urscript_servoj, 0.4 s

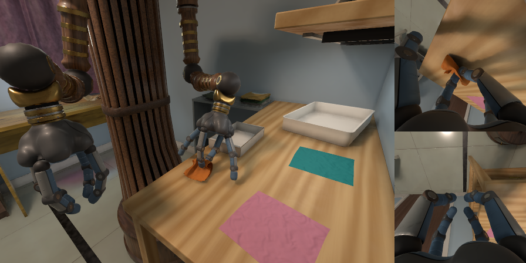R joints -20 -17 50 118 18 -97 -69, 411 -485 888, 18 0 -98, 68 72 12, 33, tips 0 -26 179, 26 0 179, 0 26 178, -26 0 179. L joints -51 1 21 95 24 -82 -60, 481 -130 829, -1 -47 -88, -1 88 -47, 0, tips 0 7 180, 116 0 177, 0 -12 180, -116 0 177. Torso joints 546. Base. Camera 825 -540 1178, -62 68 -40, 75 66 -4
servoj([-0.3540, -0.2998, 0.8661, 2.0649, 0.3057, -1.6941, -1.2092]) # right
rq_move(212) # right
set_thumb([0.000, -0.026, 0.179]) # right
set_index([0.026, 0.000, 0.179]) # right
set_middle([0.000, 0.026, 0.178]) # right
set_ring([-0.026, 0.000, 0.179]) # right
servoj([-0.8951, 0.0216, 0.3681, 1.6542, 0.4199, -1.4294, -1.0492]) # left
rq_move(255) # left
set_thumb([0.000, 0.007, 0.180]) # left
set_index([0.116, 0.000, 0.177]) # left
set_middle([0.000, -0.012, 0.180]) # left
set_ring([-0.116, 0.000, 0.177]) # left
set_torso([0.546])
set_base([0.000, 0.000, 0.0000])

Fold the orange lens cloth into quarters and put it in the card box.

servoj([-0.8990, 0.0245, 0.3603, 1.6803, 0.3935, -1.4566, -1.0175]) # left
rq_move(254) # left
set_thumb([0.000, -0.008, 0.171]) # left
set_index([0.115, 0.000, 0.177]) # left
set_middle([0.000, 0.010, 0.167]) # left
set_ring([-0.115, 0.000, 0.177]) # left
set_base([0.000, 0.000, -0.0002])
